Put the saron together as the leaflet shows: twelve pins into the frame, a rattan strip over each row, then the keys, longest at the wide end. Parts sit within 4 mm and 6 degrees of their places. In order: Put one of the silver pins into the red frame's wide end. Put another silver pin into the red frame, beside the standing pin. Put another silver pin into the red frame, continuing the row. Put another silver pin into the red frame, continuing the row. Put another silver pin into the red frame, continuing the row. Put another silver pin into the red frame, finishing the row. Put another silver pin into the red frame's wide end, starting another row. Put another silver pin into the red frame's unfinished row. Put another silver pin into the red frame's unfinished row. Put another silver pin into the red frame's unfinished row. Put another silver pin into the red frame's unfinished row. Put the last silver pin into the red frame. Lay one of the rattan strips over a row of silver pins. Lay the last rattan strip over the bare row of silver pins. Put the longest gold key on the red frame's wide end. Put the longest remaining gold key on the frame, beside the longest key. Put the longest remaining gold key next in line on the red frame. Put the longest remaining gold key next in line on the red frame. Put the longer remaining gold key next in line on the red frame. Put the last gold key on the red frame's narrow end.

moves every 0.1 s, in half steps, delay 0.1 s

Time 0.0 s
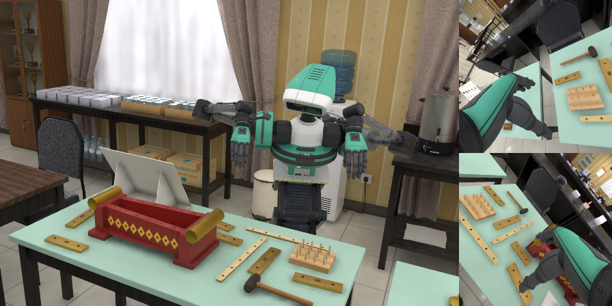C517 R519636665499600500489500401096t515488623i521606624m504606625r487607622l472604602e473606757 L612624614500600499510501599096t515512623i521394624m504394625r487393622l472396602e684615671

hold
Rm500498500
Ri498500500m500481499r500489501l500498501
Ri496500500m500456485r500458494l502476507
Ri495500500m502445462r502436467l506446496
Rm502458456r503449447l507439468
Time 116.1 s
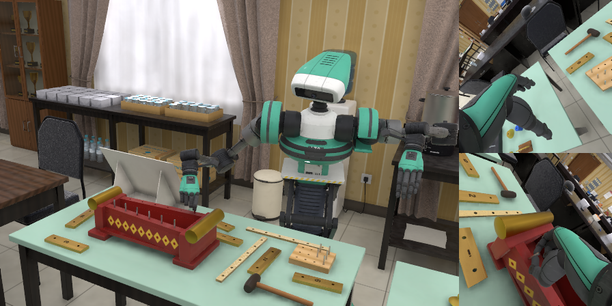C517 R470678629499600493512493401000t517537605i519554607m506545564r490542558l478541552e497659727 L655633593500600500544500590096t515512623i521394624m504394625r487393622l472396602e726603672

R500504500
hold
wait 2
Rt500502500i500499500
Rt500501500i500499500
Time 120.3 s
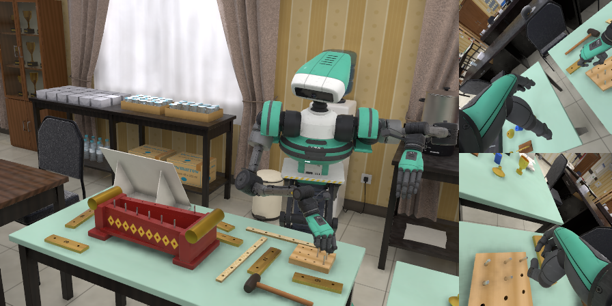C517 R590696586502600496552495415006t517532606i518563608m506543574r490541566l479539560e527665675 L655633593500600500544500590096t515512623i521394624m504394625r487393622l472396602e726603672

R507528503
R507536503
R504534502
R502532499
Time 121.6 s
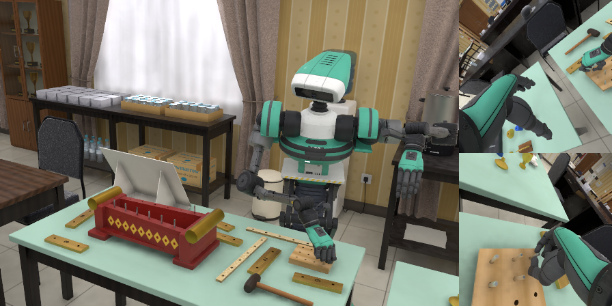C517 R591706586502600496552495415001t517535607i518559608m506543574r490541566l479539560e529667677 L655633593500600500544500590096t515512623i521394624m504394625r487393622l472396602e726603672

Rt500501500
Rt500499500
Rt500500498i500498498m500500499l500500499
Rt501502497i501497497m500500497r500500497l500500497
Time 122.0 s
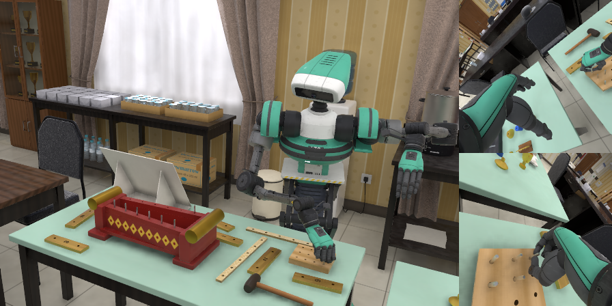C517 R591706586502600496552495415000t517536607i519554609m506543574r490541566l479539560e529667677 L655633593500600500544500590096t515512623i521394624m504394625r487393622l472396602e726603672

Rl501500497
Rt501504499i501497499m500500497r500500497
Ri500497499m500500497r500500497l501501498
Rm500500497l501500498
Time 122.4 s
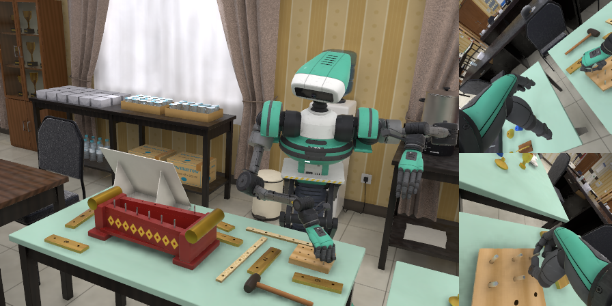C517 R591706586502600496552495415000t518536605i520553607m506543571r490540563l479539557e529667677 L655633593500600500544500590096t515512623i521394624m504394625r487393622l472396602e726603672

R501496502m500500497r500500497l500500498
R501482502m500500497r500500497l500500498
R498466501
R496448500m500501498r500501498l500501498
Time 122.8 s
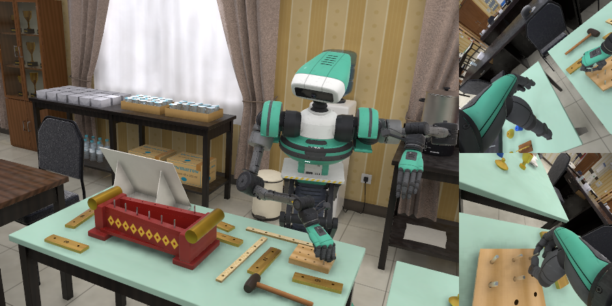C517 R591705587502600496552495415000t518536606i519553608m507543567r490540560l479539554e529667677 L655633593500600500544500590096t515512623i521394624m504394625r487393622l472396602e726603672

R492440503
R479440508
R461444513m500501499r500501499l500501499
R436450522
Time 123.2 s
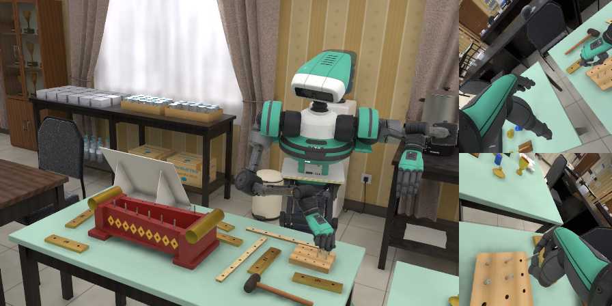C517 R589693587502600495552495415000t518536606i519553608m507544565r490541558l478540552e526665675 L655633593500600500544500590096t515512623i521394624m504394625r487393622l472396602e726603672

R418456528
R409460531
R407460533
R407460533503502501500
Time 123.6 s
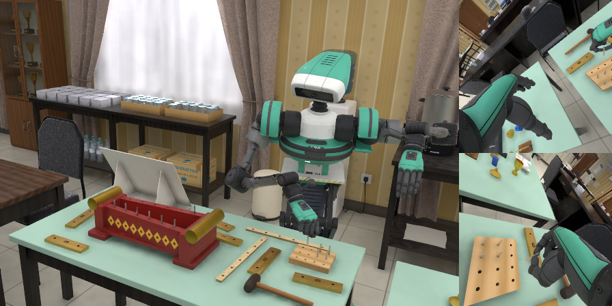C517 R573683592503600495552494414000t518536606i519553608m507545565r490542557l478541552e515663681 L655633593500600500544500590096t515512623i521394624m504394625r487393622l472396602e726603672

R406458531
R406460531
R406460531
R406460531
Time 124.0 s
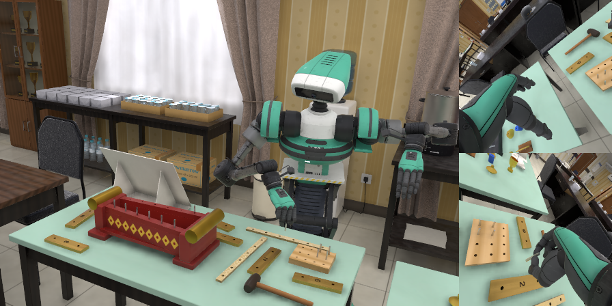C517 R554674599503600495551495414000t518536606i519553608m507545565r490542557l478541552e502659689 L655633593500600500544500590096t515512623i521394624m504394625r487393622l472396602e726603672

R406460531
R404464532
R403470533
R401476534
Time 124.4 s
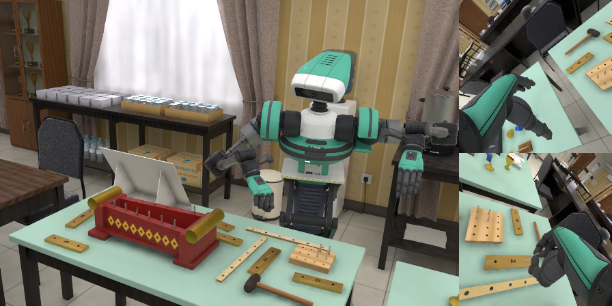C517 R534666606503600495551495414000t518536606i519553608m507545565r490542557l478541552e491652699 L655633593500600500544500590096t515512623i521394624m504394625r487393622l472396602e726603672

R400480532
R400488532503502501500
R398494533
R398498533e493488542
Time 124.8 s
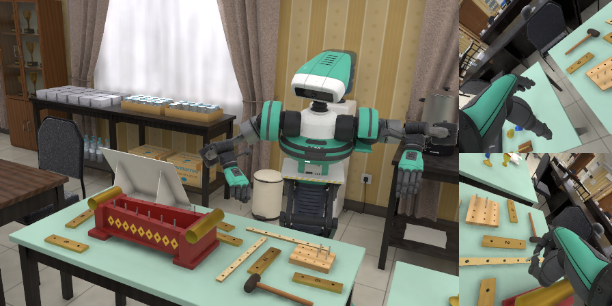C517 R513661613503600496550495414000t518536606i519553608m507545565r490542557l478541552e485645711 L655633593500600500544500590096t515512623i521394624m504394625r487393622l472396602e726603672

R398500533
R398502533
R398500533
R398500533
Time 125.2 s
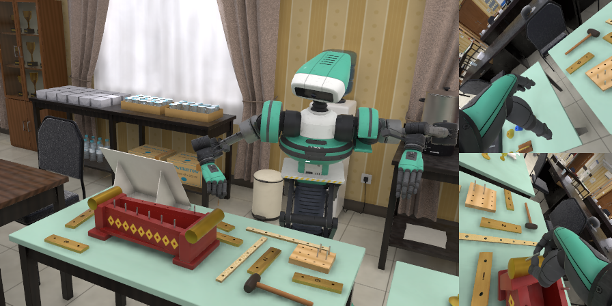C517 R491661621503600496550495414000t518536606i519553608m507545565r490542557l478541552e484643719 L655633593500600500544500590096t515512623i521394624m504394625r487393622l472396602e726603672

R398502533
R400502532501502502500
R404502532
R423510527
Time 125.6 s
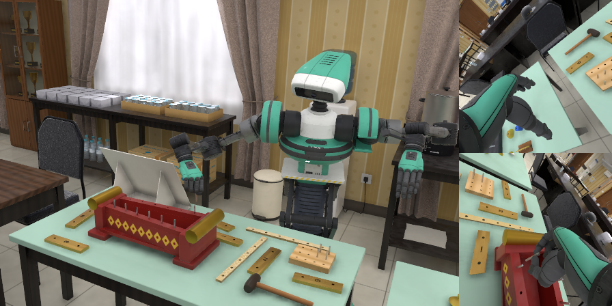C517 R470661628503600496550495413000t518536606i519553608m507545565r490542557l478541552e483641722 L655633593500600500544500590096t515512623i521394624m504394625r487393622l472396602e726603672

R442518520
R467526511
R488530503
R497522499
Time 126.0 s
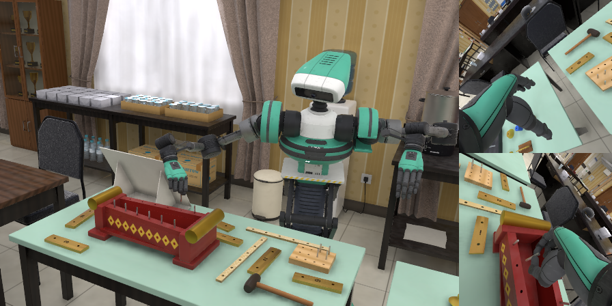C517 R457664632503600496550495413000t518536606i519553608m507545565r490542557l478541552e482640722 L655633593500600500544500590096t515512623i521394624m504394625r487393622l472396602e726603672

R500508500501500502500
hold
hold
hold
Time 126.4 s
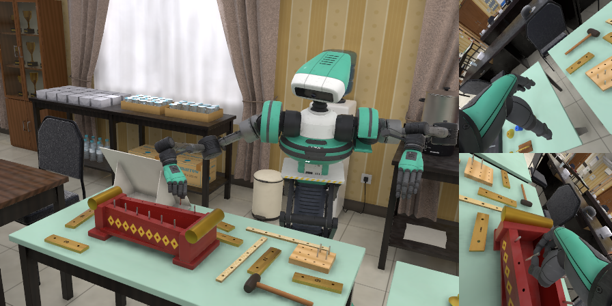C517 R457667633502600496550496413000t518536606i519553608m507545565r490542557l478541552e483641722 L655633593500600500544500590096t515512623i521394624m504394625r487393622l472396602e726603672

R501502502
R502506506497500499500
R503510508496500500500
R503510508
R502510506498500501500
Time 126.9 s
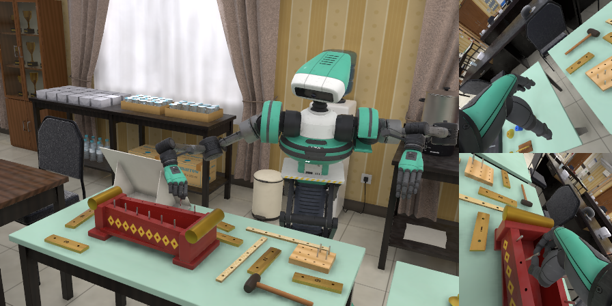C517 R457669634502600495550494413000t518536606i519553608m507545565r490542557l478541552e484643723 L655633593500600500544500590096t515512623i521394624m504394625r487393622l472396602e726603672

R500510504498500501500
R500510504496500500500
R500508504
R500510504
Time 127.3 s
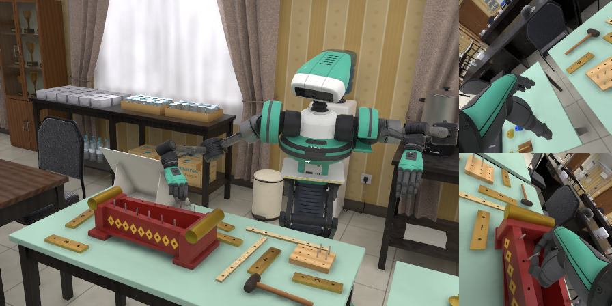C517 R457671634501600492550493414000t518536606i519553608m507545565r490542557l478541552e485645724 L655633593500600500544500590096t515512623i521394624m504394625r487393622l472396602e726603672

R502510503
R502508499
R501506497
R498504497
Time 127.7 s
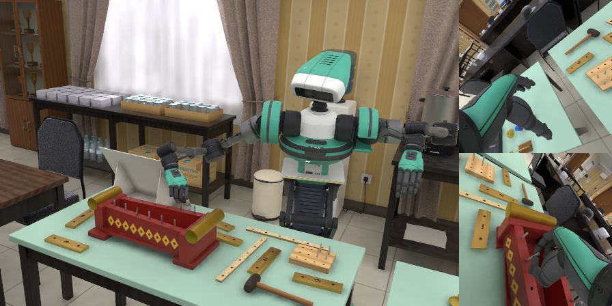C517 R457673635502600492550492414000t518536606i519553608m507545565r490542557l478541552e486646725 L655633593500600500544500590096t515512623i521394624m504394625r487393622l472396602e726603672

R498504497498500501500
R500504496
R501504497
R500504500
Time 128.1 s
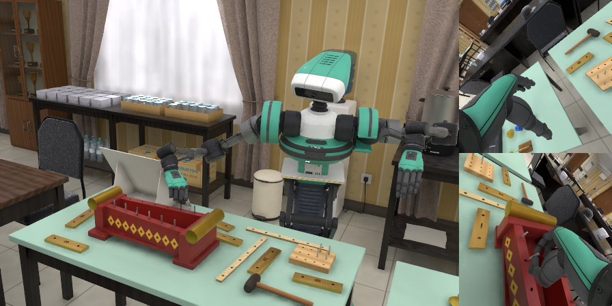C517 R457674634501600492550492414000t518536606i519553608m507545565r490542557l478541552e486646725 L655633593500600500544500590096t515512623i521394624m504394625r487393622l472396602e726603672

R500500500
hold
Rt499503499i501496499r500501500
hold
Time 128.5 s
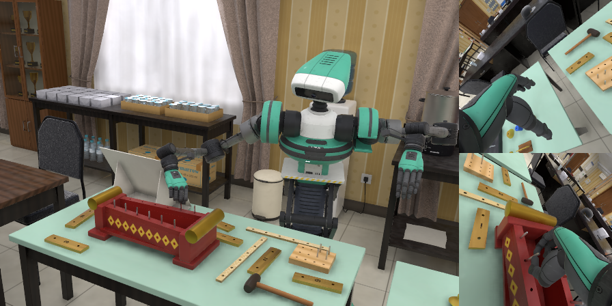C517 R457674634501600492550492414000t518536606i519553608m507545565r490542557l478541552e486646724 L655633593500600500544500590096t515512623i521394624m504394625r487393622l472396602e726603672

hold
hold
R499492498
R498482497
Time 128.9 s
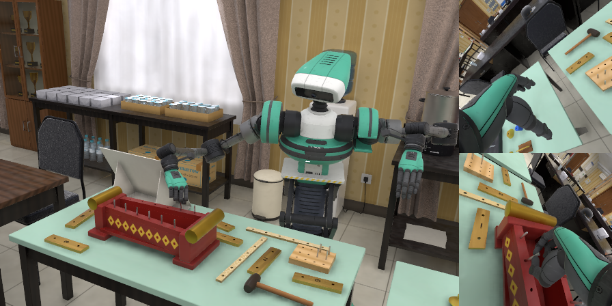C517 R457674634501600492550492414000t517536606i520553608m507545565r490543557l478541552e486646724 L655633593500600500544500590096t515512623i521394624m504394625r487393622l472396602e726603672

R497474492
R496474486
R497476483
R496480486
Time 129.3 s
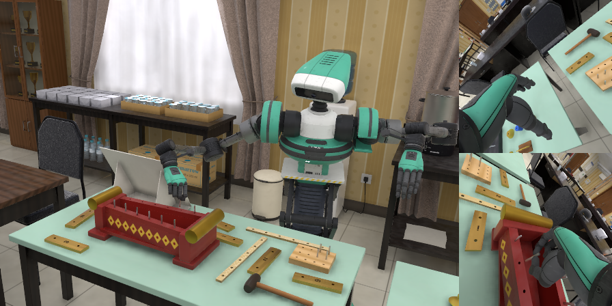C517 R456669632501600492550492414000t517536606i520553608m507545565r490543557l478541552e485644723 L655633593500600500544500590096t515512623i521394624m504394625r487393622l472396602e726603672

R498488494
hold
hold
R500500500
hold
